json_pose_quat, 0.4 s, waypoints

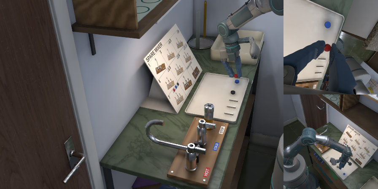R 539 -129 86, -22 -13 -97, -83 -49 26, 18. Base. Camera -363 1015 924, 70 -45 -55, -58 -81 -8
{"arm": {"position": [0.539, -0.129, 0.086], "rotation": [0.114, 0.861, -0.491, -0.063], "gripper": 0.018}, "base": [0.000, 0.000, 0.000]}

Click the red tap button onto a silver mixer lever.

{"arm": {"position": [0.504, -0.057, 0.140], "rotation": [0.114, 0.861, -0.491, -0.065], "gripper": 0.000}}
